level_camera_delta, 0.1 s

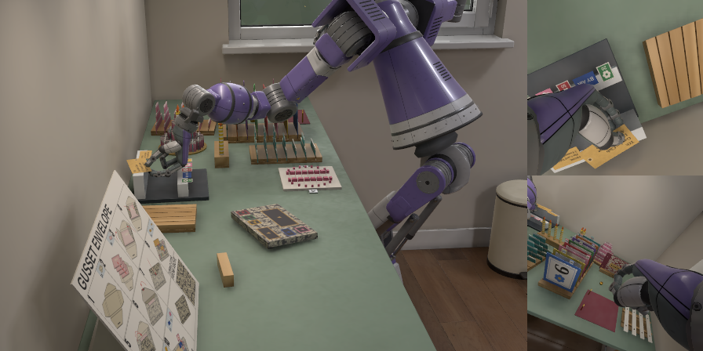R 242 448 2365, -10 99 -10, -99 -10 1, 0, tips 33 78 94, 29 110 121, 5 40 64, -10 38 59. L -306 646 1665, -87 38 -30, -36 -93 -12, 11, tips 15 -34 124, 24 -60 126, 6 -59 126, -10 -40 66. Base. Camera 730, 0 37 93, 100 1 0

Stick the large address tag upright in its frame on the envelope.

R500500500t500500501i500501500m500500500r500500500 L500500500500500500490t500495500i500506500m500506500r500500500 B500500500
